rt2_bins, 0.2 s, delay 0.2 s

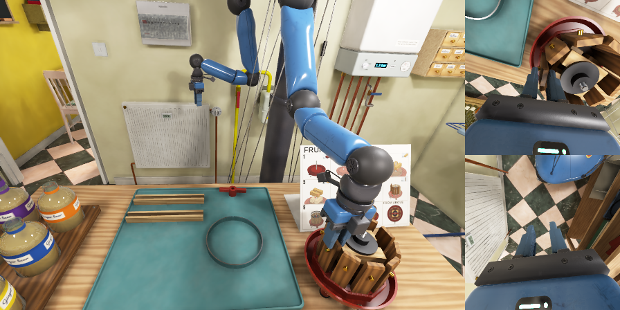R 284 -267 199, 0 0 -100, 0 100 0, 30. L 238 726 170, 0 -1 -100, -98 22 0, 21. Base. Camera 625 925 617, -37 -76 -53, -91 41 5

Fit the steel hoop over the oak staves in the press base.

0 128 128 128 128 128 128 174 136 117 137 128 128 128 199 128 128 128
